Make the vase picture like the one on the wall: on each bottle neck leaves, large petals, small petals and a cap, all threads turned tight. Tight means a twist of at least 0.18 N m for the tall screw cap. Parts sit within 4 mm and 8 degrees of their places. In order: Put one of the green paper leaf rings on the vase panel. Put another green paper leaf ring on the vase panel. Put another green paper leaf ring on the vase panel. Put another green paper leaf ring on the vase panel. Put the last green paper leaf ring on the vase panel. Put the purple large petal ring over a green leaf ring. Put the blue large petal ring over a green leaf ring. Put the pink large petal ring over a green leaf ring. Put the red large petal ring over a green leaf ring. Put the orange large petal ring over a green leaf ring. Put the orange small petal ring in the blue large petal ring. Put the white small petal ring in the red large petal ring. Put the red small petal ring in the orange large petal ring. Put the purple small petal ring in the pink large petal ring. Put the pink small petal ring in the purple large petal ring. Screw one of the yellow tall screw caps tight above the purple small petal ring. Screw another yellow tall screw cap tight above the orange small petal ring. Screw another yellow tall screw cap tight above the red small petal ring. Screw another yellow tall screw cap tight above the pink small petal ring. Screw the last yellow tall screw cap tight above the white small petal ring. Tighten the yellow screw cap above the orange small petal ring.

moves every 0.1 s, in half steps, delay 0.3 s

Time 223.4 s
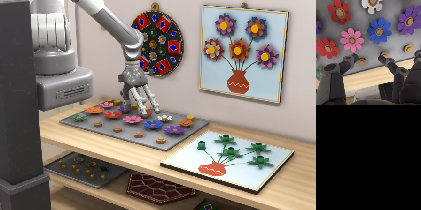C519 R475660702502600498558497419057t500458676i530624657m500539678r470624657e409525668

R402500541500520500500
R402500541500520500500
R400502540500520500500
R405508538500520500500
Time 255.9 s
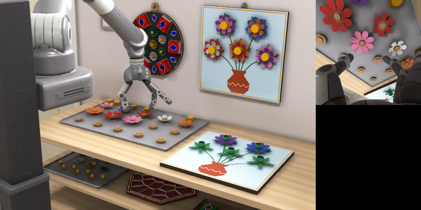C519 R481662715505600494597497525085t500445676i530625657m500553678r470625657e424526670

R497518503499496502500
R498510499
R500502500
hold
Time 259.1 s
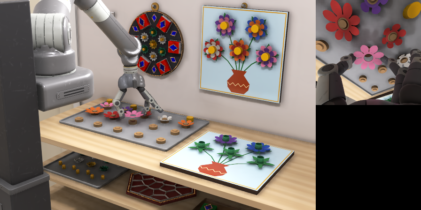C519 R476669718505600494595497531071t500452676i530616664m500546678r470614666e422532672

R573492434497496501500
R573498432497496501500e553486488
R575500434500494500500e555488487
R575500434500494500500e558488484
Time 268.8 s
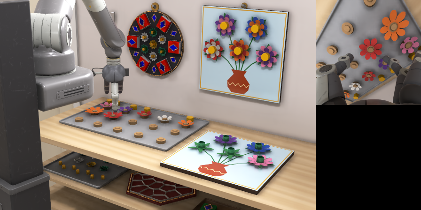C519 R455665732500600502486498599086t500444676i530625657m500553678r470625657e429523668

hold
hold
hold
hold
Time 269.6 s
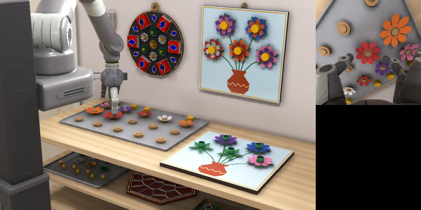C519 R453669733500600503478497598086t500444676i530625657m500553678r470625657e430526670

R500522500t500499500
R500514500
hold
R501502498
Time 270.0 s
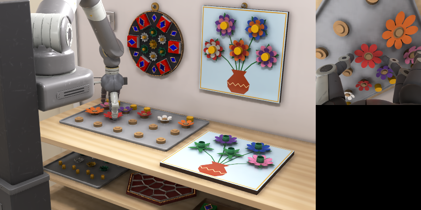C519 R453675733500600502478498598082t500446676i530624657m500551678r470624657e430530671

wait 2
Rt500504500m500496500
Rt500505500m500495500
Rt500505500m500495500
Rt500505500m500495500
Rt500505500m500495500
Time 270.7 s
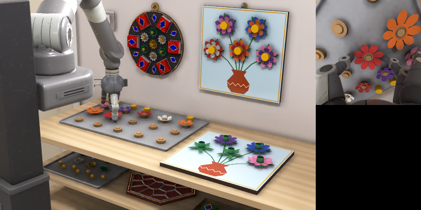C519 R453676733500600503478497598082t500446676i530624657m500551678r470625657e431531671

Rt500505500m500495500
Rt500502500i500498502m500496500r500498502
Ri500495504r500495505
Ri500495505r500494505
R500494500i500495504r500496503
R500484500i500495504
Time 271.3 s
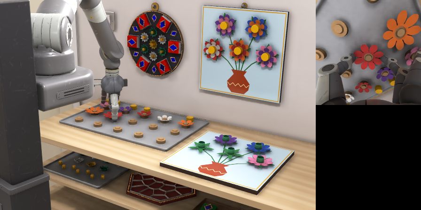C519 R453676733500600503478497598071t500452676i530624657m500546678r470624657e431531671

R501470498
R504460495
R516448484499502502500i500498502r500504496
R532444468499504502500
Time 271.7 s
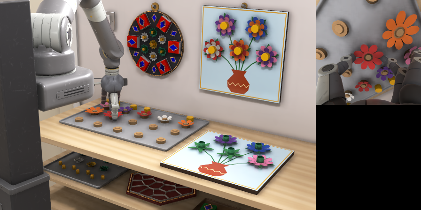C519 R453674733500600503478497598071t500452676i530618663m500546678r470615665e431530671

R552452452500506500500i500499500e522446473
R565470437500506500500i500503497e530456474
R572486429500506500500
R575496426498508499500
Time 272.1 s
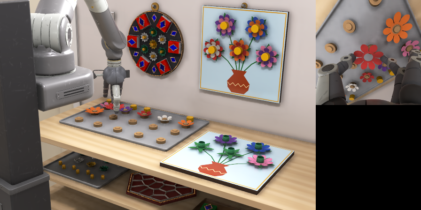C519 R457664729499600503480497598071t500452676i530616665m500546678r470613666e432520667

R575498426498508499500
R573500427499508502500
R573500427499508502500
R575500426498508499500
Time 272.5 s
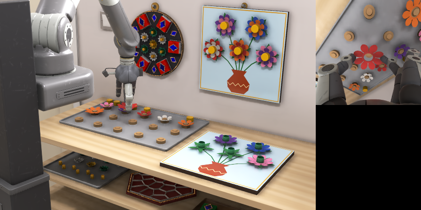C519 R473659714500600503485497599071t500452676i530613667m500546678r470613667e441512661

R575500426498506499500
R575500428498506499500
R575500428500508500500e548492470
R573500427500508500500
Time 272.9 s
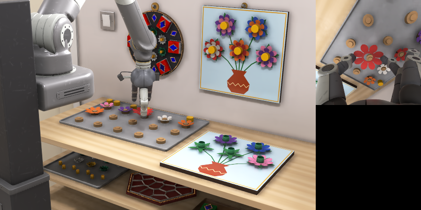C519 R489659697499600503491497600071t500452676i530613667m500546678r470613667e454508654

R573500427500508500500
R575500428500508500500
R575500426498508499500
R575500426498508499500
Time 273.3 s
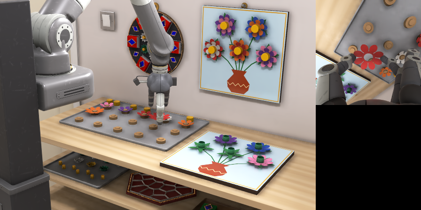C519 R506659681499600503496497600071t500452676i530613667m500546678r470613667e466506647

R573502427500506500500
R572504429500506500500
R566508436501508498500e538514468
R554514446501508498500e533518477
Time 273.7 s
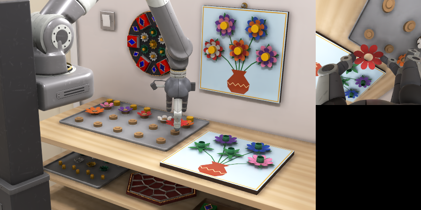C519 R522659665500600502503498600071t500452676i530613667m500546678r470613667e478506638

R540520463500508500500
R527526475500508500500
R513524485
R504518493500504500500
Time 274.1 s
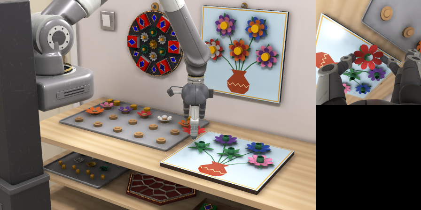C519 R537661650500600503508497600071t500452676i530613667m500546678r470613667e487509630

hold
R500502500
hold
hold
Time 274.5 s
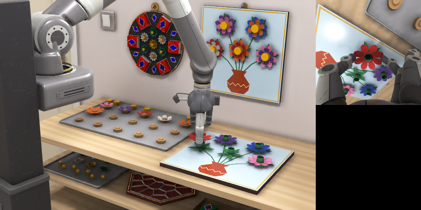C519 R541667647499600503513497599071t500452676i530613667m500546678r470613667e492513628

R504502501
R506506500
R509508499
R509508499
R504508499
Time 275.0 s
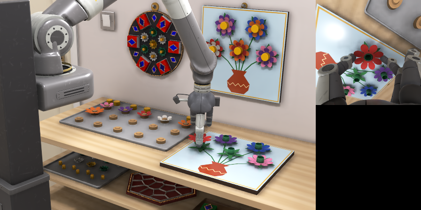C519 R541667647500600503513497599071t500452676i530613667m500546678r470613667e492514629

R502508501
R500508500
R500510500
R500512500
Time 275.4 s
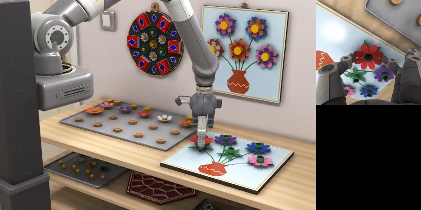C519 R543669646499600503513497599071t500452676i530613667m500546678r470613667e493516629

R500510500
hold
R501500498
hold
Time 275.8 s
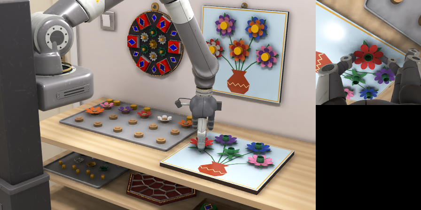C519 R543671647499600503513497599071t500452676i530613667m500546678r470613667e494518629

R500500500
hold
hold
Rt500501500i500503498m500498500r500503498
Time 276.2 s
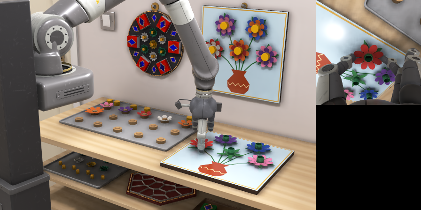C519 R543672646499600503513497599071t500452676i530613667m500546678r470613667e494518629

Rt500499500i500501500m500499500r500501500
Rt500498500m500502500
Rt500497500m500503500
Rt500496500m500504500r500498502
Rt500494500i500502499m500507500r500502499
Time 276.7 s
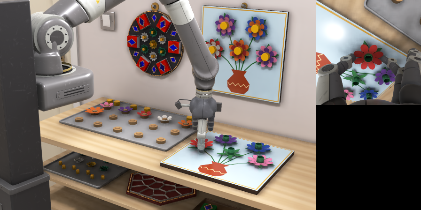C519 R543672646499600503513497599072t500451676i530613667m500546679r470613667e494518629

Ri500507494r500507494
Ri500509493r500509492
Ri500508493r500509493
Ri500505495r500506495
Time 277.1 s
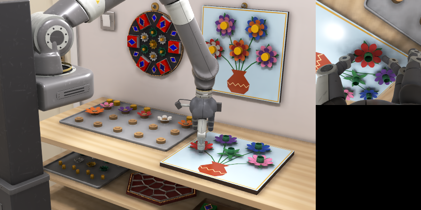C519 R543672646499600503513497599082t500446676i530614666m500552679r470614666e494518629

R500496500i500502498
R500488500r500501499
R500476500i500503497r500501499
R497462501i500505496
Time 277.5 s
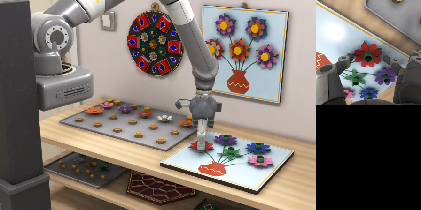C519 R543672646499600503513497599086t500444676i530620661m500554678r470623658e494518629

R485456512500498500500
R465456530
R445468551498498499500
R430484563498498499500
